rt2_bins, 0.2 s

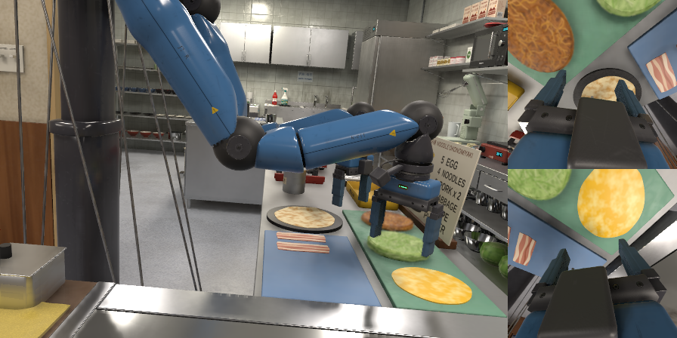R 593 -138 104, 0 4 -100, 79 -62 -2, 94. L 530 183 86, 0 0 -100, -72 -69 0, 94. Base. Camera 401 -892 373, -13 97 -21, 99 14 7

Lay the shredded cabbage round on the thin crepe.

0 136 150 129 126 127 164 0 150 113 135 128 130 86 0 128 128 128
